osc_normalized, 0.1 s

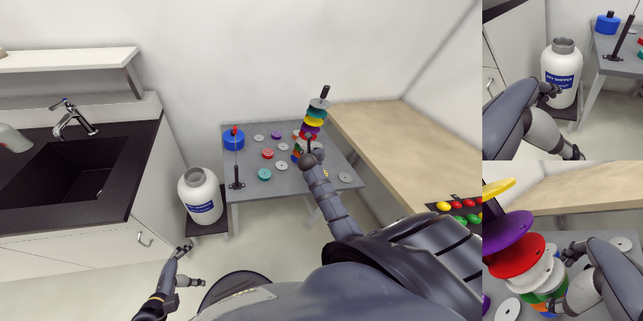R 529 -542 559, 75 -19 -63, -25 -97 0, 61, tips 15 9 125, 24 84 126, 6 84 125, -10 40 65, -21 39 59. L 262 80 509, 11 -63 -77, -98 -18 0, 96, tips 15 12 123, 21 -106 124, 4 -106 125, -13 -107 122, -28 -104 102. Base. Head -21 49. Camera 123 -28 1135, 61 -24 -75, -36 -93 0

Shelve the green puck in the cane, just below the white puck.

[-0.022, 0.004, 0.004, -0.005, -0.040, 0.000, -0.12, 0.000, -0.038, 0.000, 0.000, 0.035, 0.000, 0.000, 0.041, 0.001, 0.000, 0.000, 0.000, 0.000, 0.000, 0.000, 0.000, 0.000, 0.000, 0.000, 0.000, 0.000, -1.00, 0.000, 0.000, 0.000, 0.000, 0.000, 0.000, 0.000, 0.000, 0.000, 0.000, 0.000, 0.000, 0.000, 0.000, 0.000, 0.000, 0.000, 0.000, 0.000, 0.000]
